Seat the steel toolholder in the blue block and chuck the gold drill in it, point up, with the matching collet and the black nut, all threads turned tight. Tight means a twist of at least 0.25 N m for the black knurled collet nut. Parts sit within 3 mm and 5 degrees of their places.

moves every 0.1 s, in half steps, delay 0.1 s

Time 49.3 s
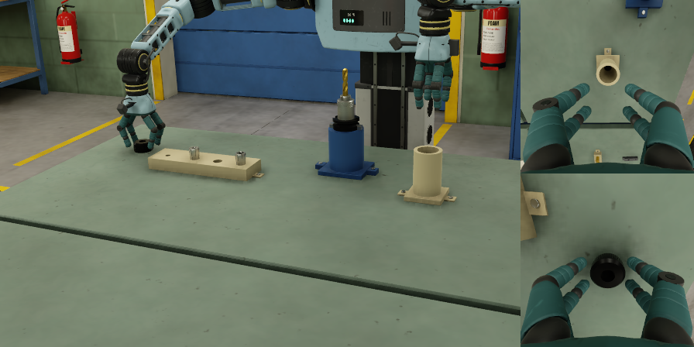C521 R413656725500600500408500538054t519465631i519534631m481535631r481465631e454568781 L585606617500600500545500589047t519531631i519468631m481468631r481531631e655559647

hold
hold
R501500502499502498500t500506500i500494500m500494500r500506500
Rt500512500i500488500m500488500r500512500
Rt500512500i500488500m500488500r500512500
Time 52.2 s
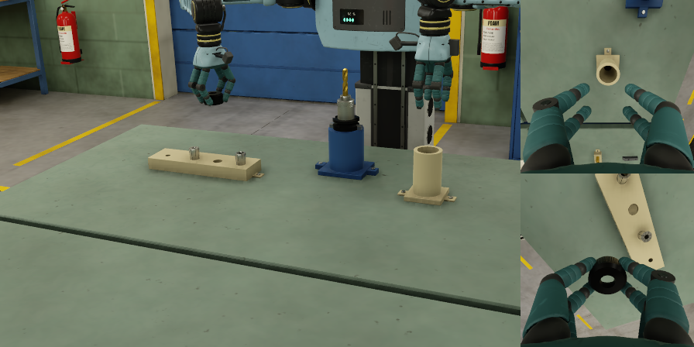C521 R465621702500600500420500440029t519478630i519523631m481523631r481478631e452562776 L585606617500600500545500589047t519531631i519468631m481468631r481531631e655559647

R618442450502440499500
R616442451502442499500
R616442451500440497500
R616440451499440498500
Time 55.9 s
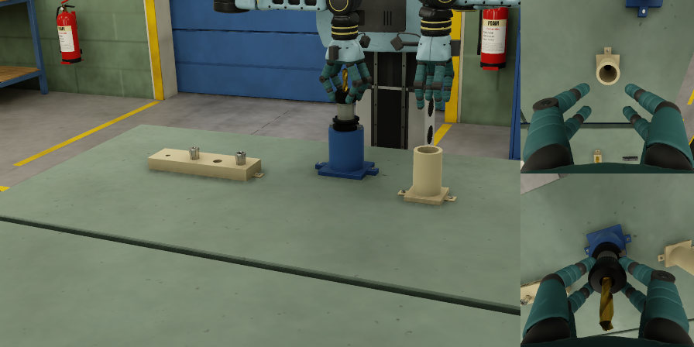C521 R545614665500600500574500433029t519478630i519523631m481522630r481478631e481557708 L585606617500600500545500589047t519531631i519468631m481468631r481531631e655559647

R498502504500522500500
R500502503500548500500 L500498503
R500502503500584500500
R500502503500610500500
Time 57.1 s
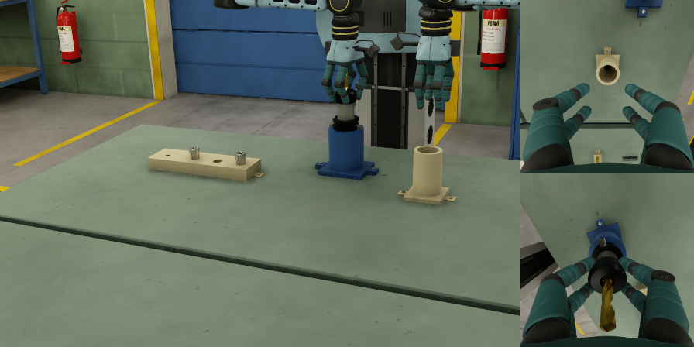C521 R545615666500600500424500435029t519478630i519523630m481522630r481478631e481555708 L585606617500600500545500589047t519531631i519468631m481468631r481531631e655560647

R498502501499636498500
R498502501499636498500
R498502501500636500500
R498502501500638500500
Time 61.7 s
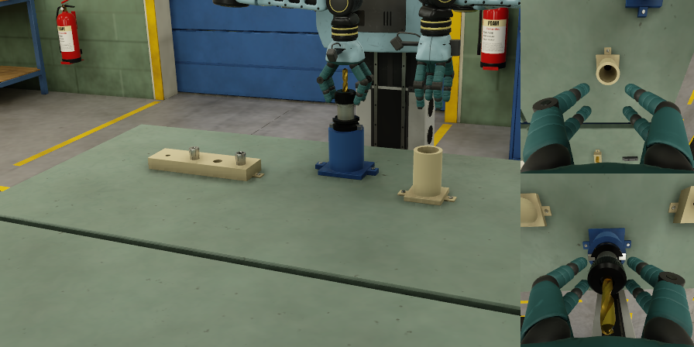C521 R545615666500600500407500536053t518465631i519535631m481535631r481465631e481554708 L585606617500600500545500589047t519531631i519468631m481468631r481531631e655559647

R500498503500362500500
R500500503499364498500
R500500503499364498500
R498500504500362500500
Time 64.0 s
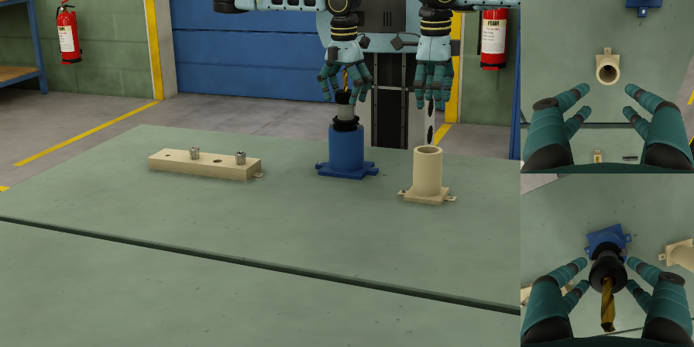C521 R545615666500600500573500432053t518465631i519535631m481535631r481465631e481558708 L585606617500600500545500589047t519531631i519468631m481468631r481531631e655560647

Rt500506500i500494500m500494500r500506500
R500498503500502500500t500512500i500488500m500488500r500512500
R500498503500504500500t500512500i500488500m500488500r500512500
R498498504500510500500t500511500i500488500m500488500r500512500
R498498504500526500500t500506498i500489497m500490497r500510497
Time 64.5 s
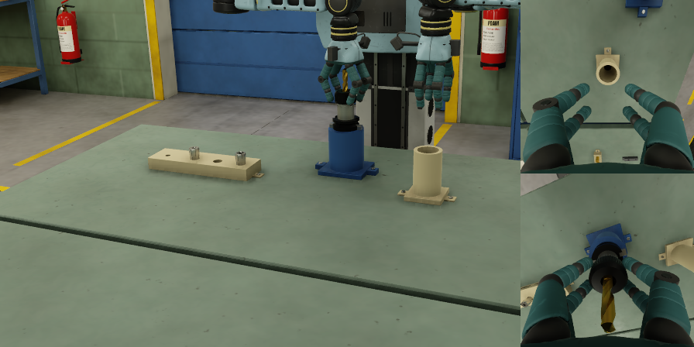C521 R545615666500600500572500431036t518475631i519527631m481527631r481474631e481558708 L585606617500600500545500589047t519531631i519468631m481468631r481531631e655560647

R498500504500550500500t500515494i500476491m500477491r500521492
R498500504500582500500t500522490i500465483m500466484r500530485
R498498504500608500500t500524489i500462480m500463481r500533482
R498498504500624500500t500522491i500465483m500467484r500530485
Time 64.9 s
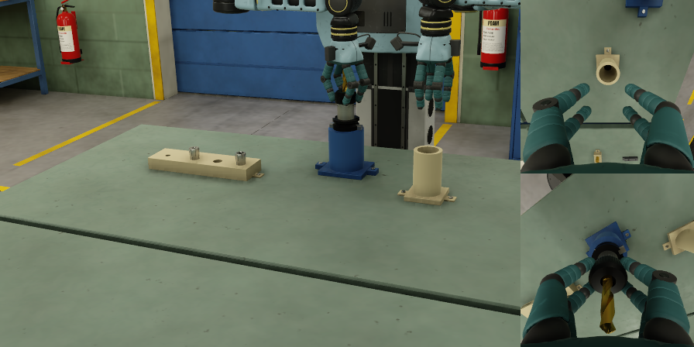C521 R545615666500600500552500415032t519477630i519525631m481524630r481479630e481558708 L585606617500600500545500589047t519531631i519468631m481468631r481531631e655560647

R498498504500632500500t500524489i500461479m500463480r500534482
R497498502500634500500t499527487i500457475m500460477r500538478
R497498502500634500500t499528486i500456473m500458475r500539476
R497498502500634500500
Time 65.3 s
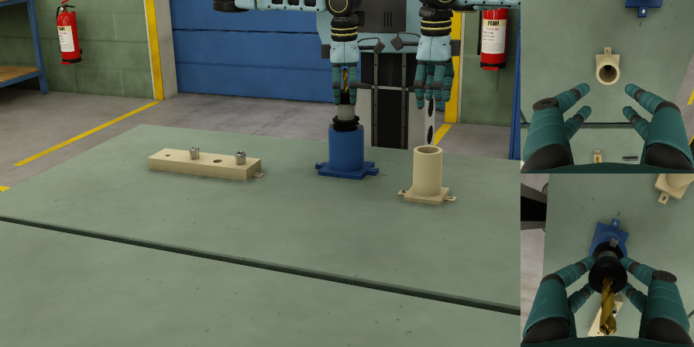C521 R545615666500600500480500402030t520478630i519524631m481523630r481479630e481557708 L585606617500600500545500589047t519531631i519468631m481468631r481531631e655560647

R497498502500634500500e504486499
R497498502499634498500
R497498502499634498500
R497498502500634500500
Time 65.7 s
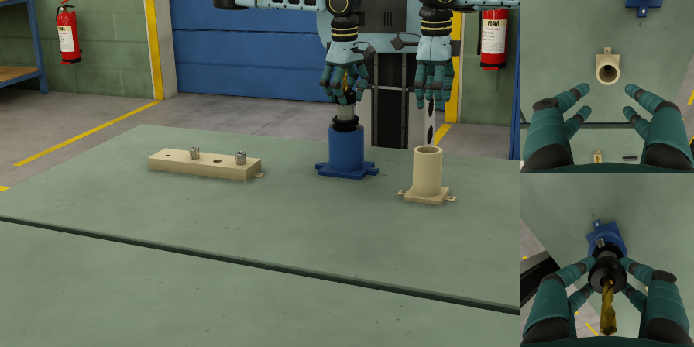C521 R545615666500600500416500446029t520478629i519524630m481522630r481479630e481555708 L585606617500600500545500589047t519531631i519468631m481468631r481531631e655560647

R497498502500634500500
R497498502500634500500
R497498502499636498500
R497498502500636500500i501457473m501459475r501540475
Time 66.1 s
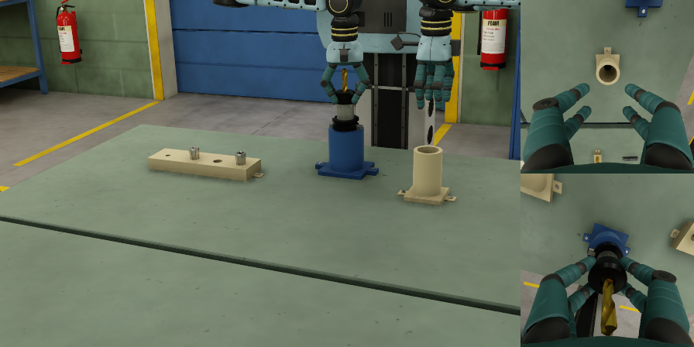C521 R545615666500600500402500521029t520478629i519523630m481522630r481479630e481554708 L585606617500600500545500589047t519531631i519468631m481468631r481531631e655560647

R497498502500634500500
R497498502500634500500
R497498502500634500500
R495498504500634500500
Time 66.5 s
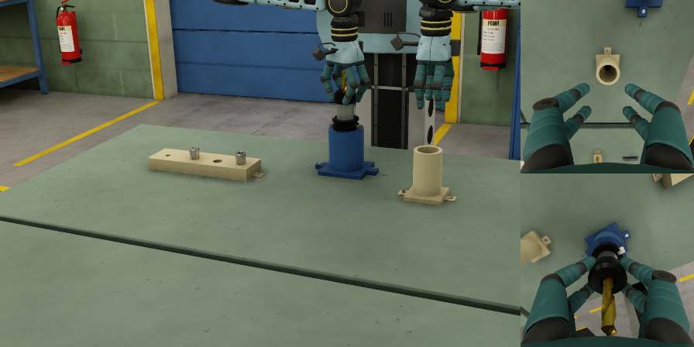C521 R545615666500600500447500585029t520479629i519523630m481522630r481479630e481553708 L585606617500600500545500589047t519531631i519468631m481468631r481531631e655560647

R496498505500634500500
R496498505500634500500
R496498505500634500500t498527487i501457473m501459474r501540475
R496498505501634502500e509478498
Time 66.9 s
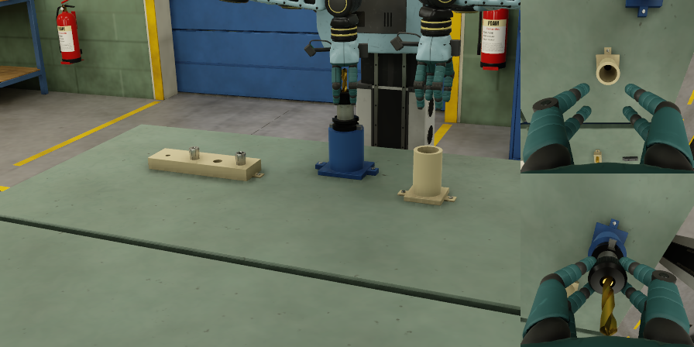C521 R545615665501600500523500597029t520479629i519523630m481522630r481479630e481551708 L585606617500600500545500589047t519531631i519468631m481468631r481531631e655560647

R496498505501634502500i501457473m501459474r501540475
R496498505500634500500i501457473m501459474r501540475
R496498505500634500500i501457473m501459474r501540475
R496498505500634500500i501457473m501459474r501540475
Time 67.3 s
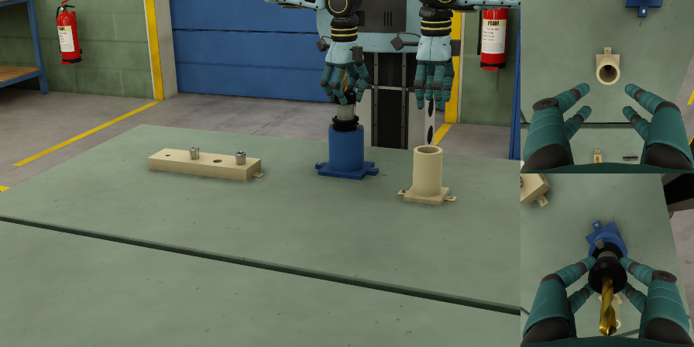C521 R545615665500600500586500551029t520479629i519523630m481522630r481479630e482548709 L585606617500600500545500589047t519531631i519468631m481468631r481531631e655559647

R498498507500628500500i501457473m501458474r501540475
R499498506500590500500i502457473m502458474r502540475
R499498506500548500500i502457473m502458474r502540475
Ri502457473m502458474r502540475
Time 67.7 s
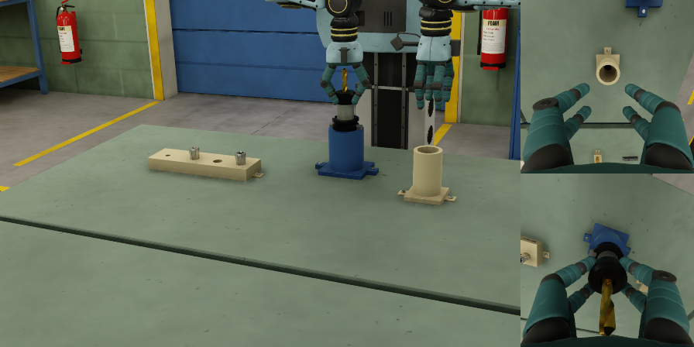C521 R545616665500600499598500482029t520479629i519523630m481522630r481479630e483545709 L585606617500600500545500589047t519531631i519468631m481468631r481531631e655559647

Ri502457473m502458474r502540475
Ri502457473m502458474r502540475
Ri502457473m502458474r502540475
Rt499514495i501475490m501476490r501523490
R499498506500498500500t500501500i500499500m500501500r500499500
R499498506500492500500t500498500i500502500m500502500r500498500
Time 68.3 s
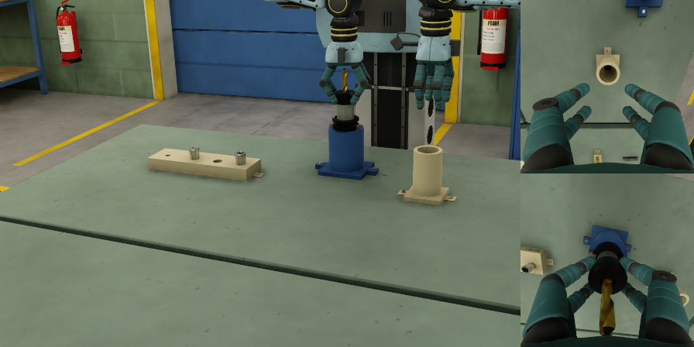C521 R545615665500600499597500474030t520478629i519524630m481523630r481478630e483545709 L585606617500600500545500589047t519531631i519468631m481468631r481531631e655559647

R499498506500486500500t500496500i500504500m500504500r500496500
R499498506500460500500t499493500i500506500m500506500r500493500
R498498504500422500500t499492501i500507500m500506500r500491500
R500500503500388500500i500504500m500505500
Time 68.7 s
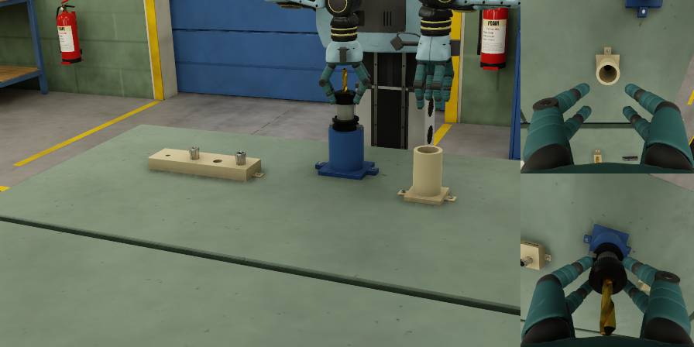C521 R545615666500600499599500488041t520472630i519529631m481529630r481473630e483545709 L585606617500600500545500589047t519531631i519468631m481468631r481531631e655559647

R498500501500370500500t499497501r500496501
R498500501500364500500m500501501r500499501
R500498503500364500500
R500498503498362501500
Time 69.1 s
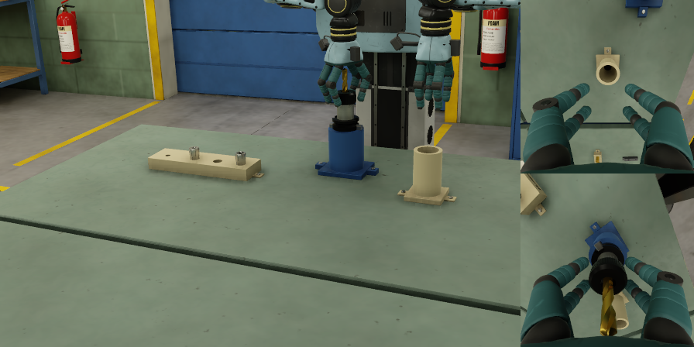C521 R544615666500600500581500559048t519468631i519532631m481532631r481467631e482548709 L585606617500600500545500589047t519531631i519468631m481468631r481531631e655559647

R500500503498362501500
R500500503498362501500
R500498503500362500500
R498498504500362500500
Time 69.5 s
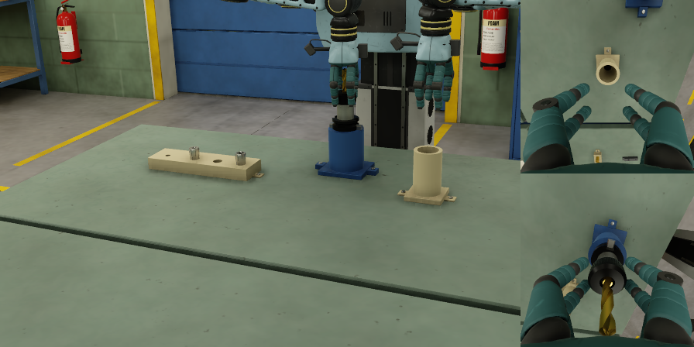C521 R545615666500600500522500598048t519468631i519532631m481532631r481468631e481551708 L585606617500600500545500589047t519531631i519468631m481468631r481531631e655559647

R498498504498362501500
R500500503498362501500e502504499
R500500503498362501500
R500500503500362500500
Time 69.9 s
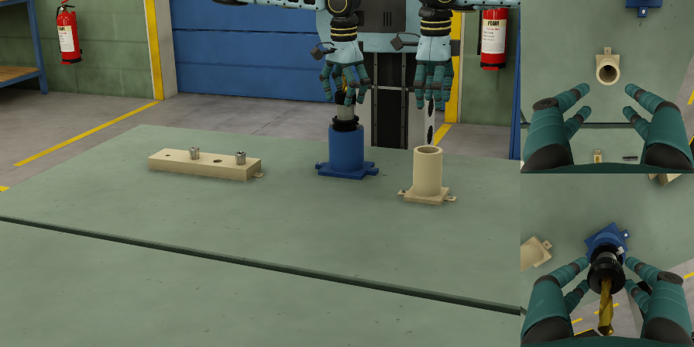C521 R544615666500600500444500583048t519468631i519532631m481532631r481468631e481553708 L585606617500600500545500589047t519531631i519468631m481468631r481531631e655559647

R500498503500362500500
R500498503500362500500
R500498503500362500500
R500498503500362500500
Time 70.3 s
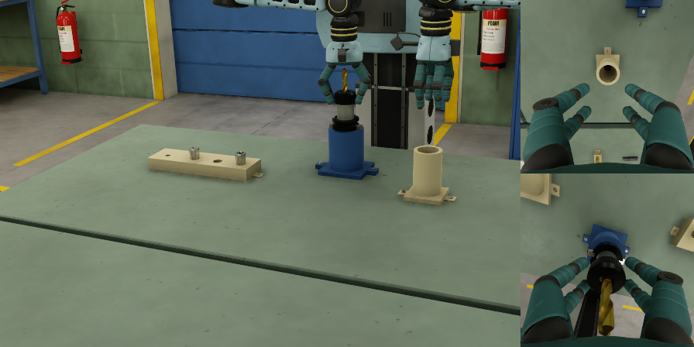C521 R545615666500600500401500516048t519468631i519532631m481532631r481468631e481554708 L585606617500600500545500589047t519531631i519468631m481468631r481531631e655560647

R500500503500362500500
R498500504500362500500
R498500504500362500500
R500498503500362500500e500500500
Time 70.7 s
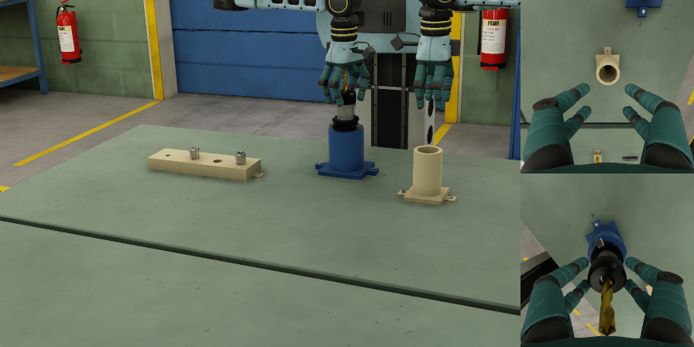C521 R545615666500600500428500431048t519468631i519532631m481532631r481468631e481556708 L585606617500600500545500589047t519531631i519468631m481468631r481531631e655560647

R500498503500362500500
R500498503500362500500
R500500503500362500500
R498500501500362500500
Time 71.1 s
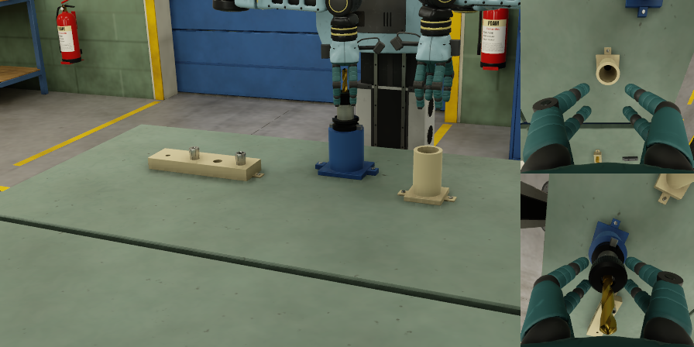C521 R545615666500600500491500400048t519468631i519532631m481532631r481468631e481557708 L585606617500600500545500589047t519531631i519468631m481468631r481531631e655560647

R498500501500362500500
R500498503500386500500
R500498503500430500500
hold
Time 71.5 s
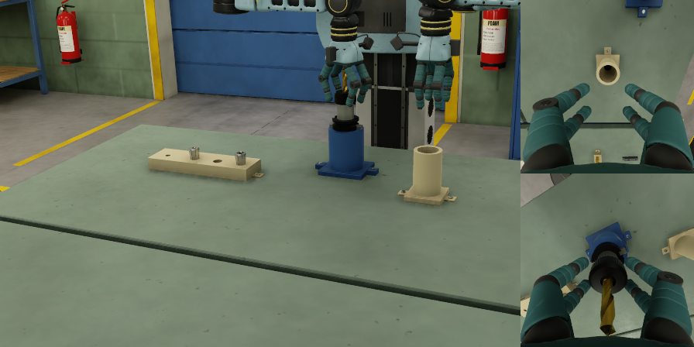C521 R545615666500600500569500427048t519468631i519532631m481532631r481468631e481558708 L585606617500600500545500589047t519531631i519468631m481468631r481531631e655560647

hold
hold
hold
Rt500506500i500494501m500494500r500506500
R498500504500506500500t500512500i500488501m500488500r500512500
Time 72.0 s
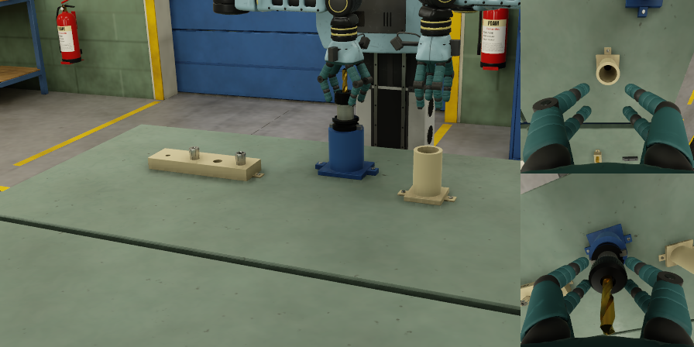C521 R545615666500600500574500433048t519468631i519532631m481532631r481468631e481558708 L585606617500600500545500589047t519531631i519468631m481468631r481531631e655560647

R498500504500520500500t500512500m500487500r500512500
R500500503499540498500t500503500i500495499m500494499r500505499
R498500504499574498500t500512495i500477491m500477491r500521492
R498500504500604500500t500523489i500462480m500462479r500536481
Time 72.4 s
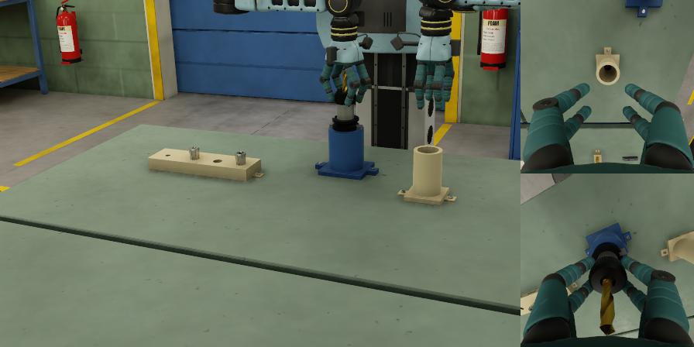C521 R545615666500600500563500422034t519476631i519526632m481525632r481476631e481558708 L585606617500600500545500589047t519531631i519468631m481468631r481531631e655560647

R498500504500626500500t500522490i500465482m500465482r500534483
R498498504500634500500t499523490i500461479m500462479r500537480e500490500
R498498504500636500500t499526488i500458475m500459475r500541476
R498498504500636500500t499527487i500456473m500457473r500542474
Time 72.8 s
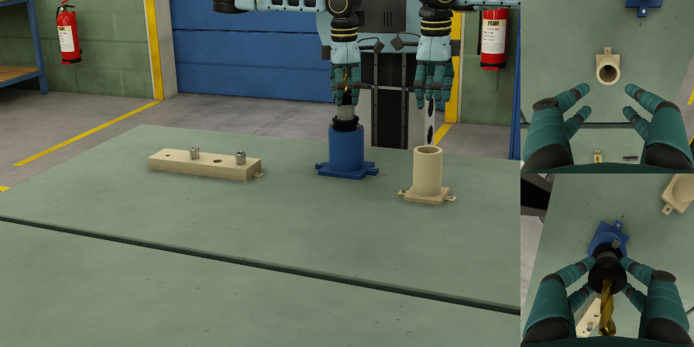C521 R545615666500600500496500400029t520478630i519523631m481522631r481478630e480558708 L585606617500600500545500589047t519531631i519468631m481468631r481531631e655560647

R498498504500636500500r500542473
R498498504500636500500
R498498504499636498500i500457473
R498498504499636498500e501486502
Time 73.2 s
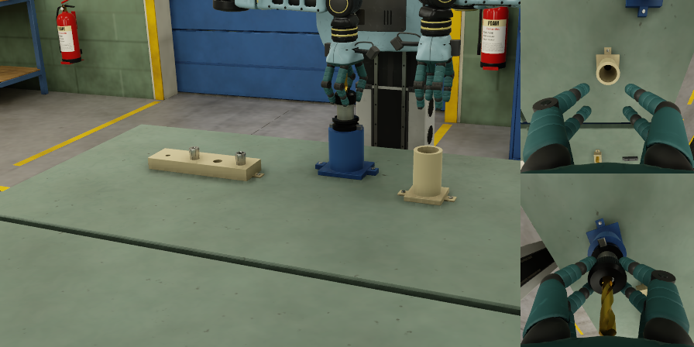C521 R545616666500600500432500427029t520479629i519523631m481522630r481478630e481556708 L585606617500600500545500589047t519531631i519468631m481468631r481531631e655559647

R498498504500636500500
R498498504500636500500
R498498504500636500500
R497498502499636498500
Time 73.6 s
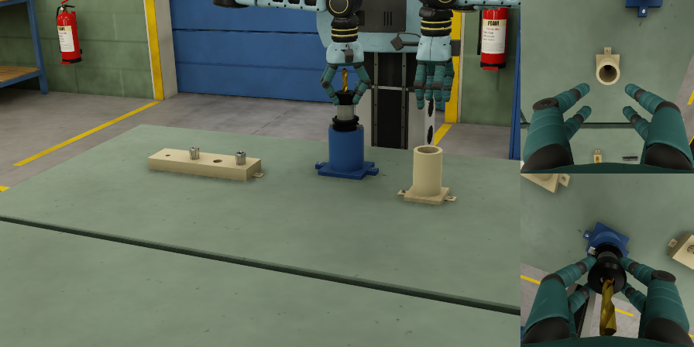C521 R545616666500600500400500508028t520479630i519523630m481522630r481478630e481554708 L585606617500600500545500589047t519531631i519468631m481468631r481531631e655559647

R497498502499636498500
R497498502500636500500
R497498502500636500500
R497498502500636500500
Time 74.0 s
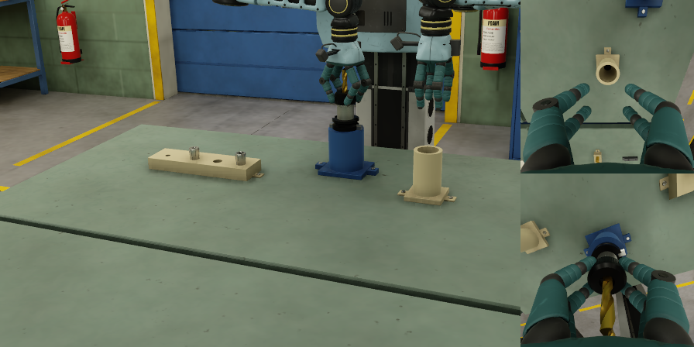C521 R545616666500600500437500577028t520479630i519523630m481522630r481478630e481553708 L585606617500600500545500589047t519531631i519468631m481468631r481531631e655559647

R497498502500636500500
R497498502500636500500
R495498504500636500500
R496498505500636500500e506480501
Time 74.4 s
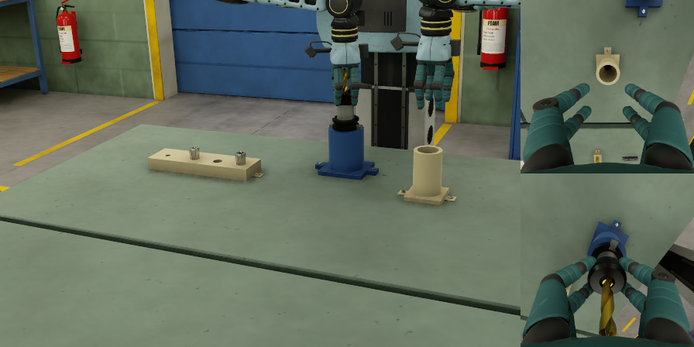C521 R545616665500600500512500599028t520479629i519523630m481522630r481478630e481552708 L585606617500600500545500589047t519531631i519468631m481468631r481531631e655559647

R496498505500636500500
R496498505500636500500
R496498505500636500500t498527487i501457473m501458474r501542474
R496498505500636500500i501457473m501458474r501542474
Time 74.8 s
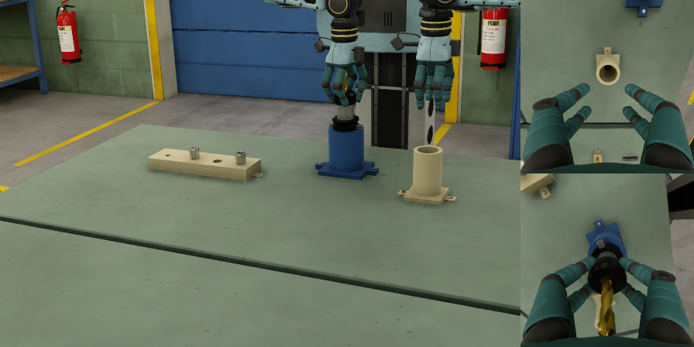C521 R545616665500600500580500560028t520479629i519523630m481522630r481478630e482549708 L585606617500600500545500589047t519531631i519468631m481468631r481531631e655559647

R496498505500634500500i501457473m501458474r501542474
R496498505500628500500i501457473m501458473r501542473
R496498505500592500500i501457473m501458473r501542473
Ri501457473m501458473r501542473
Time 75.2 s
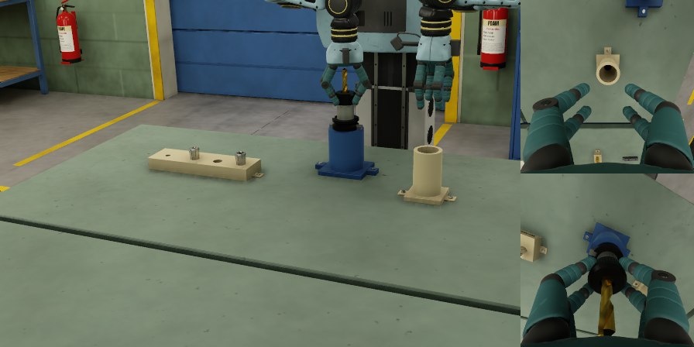C521 R545616665500600500600500496028t520479629i519523630m481522630r481478630e482546709 L585606617500600500545500589047t519531631i519468631m481468631r481531631e655559647

Ri501457473m501458474r501542474
Ri501457473m501458473r501542473
Ri502457473m502458473r502542473
Ri502457473m502458473r502542473
Rt499514495i501475490m501476490r501524490
R498498504500498500500t500499500i500499500m500500501r500500501
R498498504500494500500t500498500i500502500m500502500r500498500
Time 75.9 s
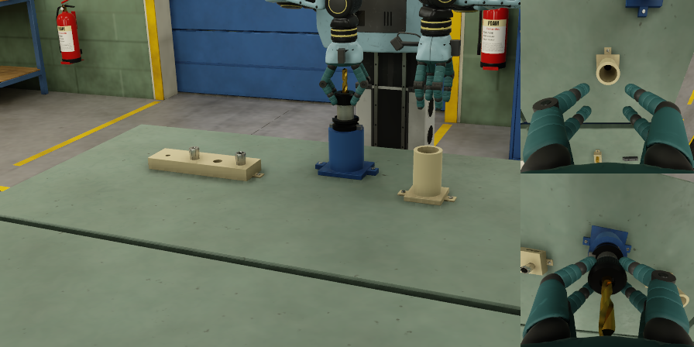C521 R545616665500600500597500474030t520478630i519524631m481523631r481478630e483546709 L585606617500600500545500589047t519531631i519468631m481468631r481531631e655559647

R498498504500486500500t500496500i500503500m500503500r500496500
R499498506500462500500t499493501i500506500m500507500r500493500
R499498506500426500500t499491501i500506500m500508500r500492500
R498498504500396500500t499494501m500507499
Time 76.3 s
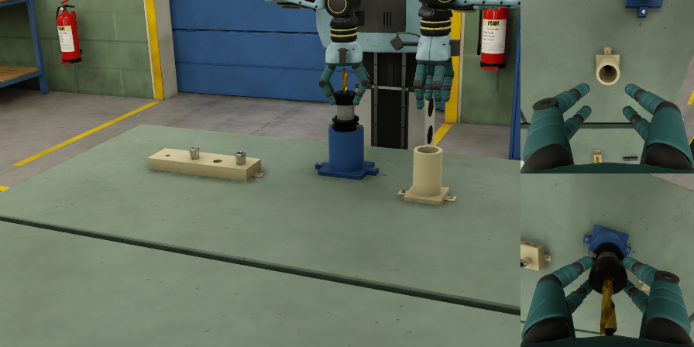C521 R545616666500600500599500487041t520472630i519529631m481528631r481472631e483546709 L585606617500600500545500589047t519531631i519468631m481468631r481531631e655559647

R500500503498378501500i500502500m500503500r500497500
R498500501498374501500
R500500503498372501500m500499500
R500498503500372500500m500499500
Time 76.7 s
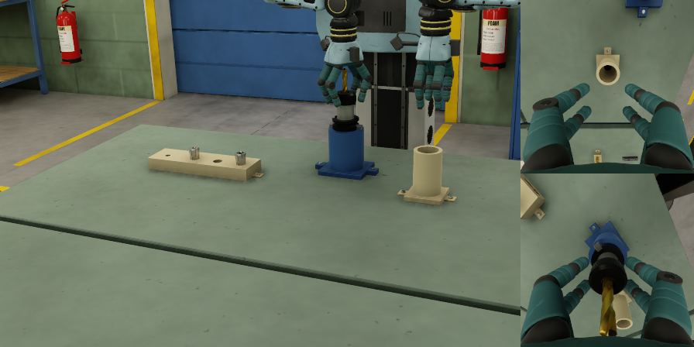C521 R544616666500600500584500554048t519468631i519532631m481533631r481468631e482549709 L585606617500600500545500589047t519531631i519468631m481468631r481531631e655559647

R500500503500370500500
R500498503498370501500
R500498503498372501500
R500500503498372501500
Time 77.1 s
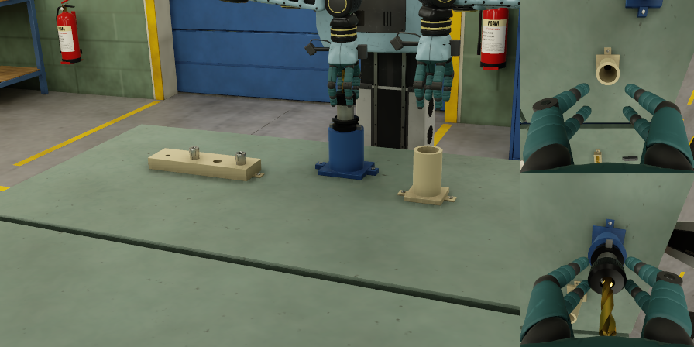C521 R545616666500600500532500595048t519468631i519532631m481532631r481468631e481551708 L585606617500600500545500589047t519531631i519468631m481468631r481531631e655559647

R500500503500372500500
R500500503500372500500
R500498503500372500500e502502499
R498498504500370500500
